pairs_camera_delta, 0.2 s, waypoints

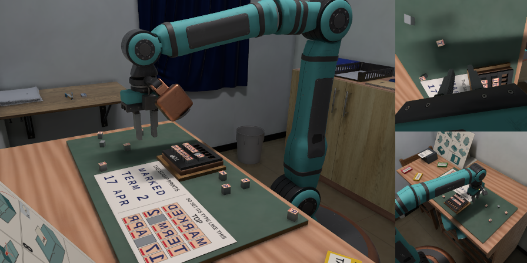R -135 6 897, 1 94 35, 86 -19 47, 31. Camera 404, 0 -93 -36

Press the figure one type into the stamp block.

position x=-57 y=-6 z=+34 rotation rx=+0.4 ry=-1.2 rz=-0.1
